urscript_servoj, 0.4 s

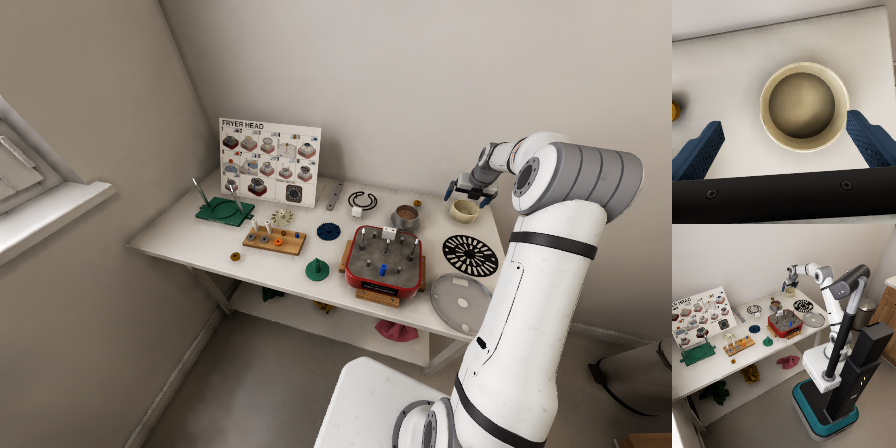R joints -1 39 79 1 43 -4, 760 12 83, 33 2 -94, 7 -100 0, 110. Torso joints 395. Base. Head 24 46. Camera -2 183 608, 64 28 -72, 41 -91 0
servoj([-0.0123, 0.6817, 1.3704, 0.0257, 0.7562, -0.0755])
rq_move(0)
set_torso([0.395])
set_base([0.000, 0.000, 0.0000])
set_head([0.4190, 0.7993])

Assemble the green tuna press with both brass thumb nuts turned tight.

servoj([0.0001, 0.6774, 1.3682, 0.0304, 0.7609, -0.0951])
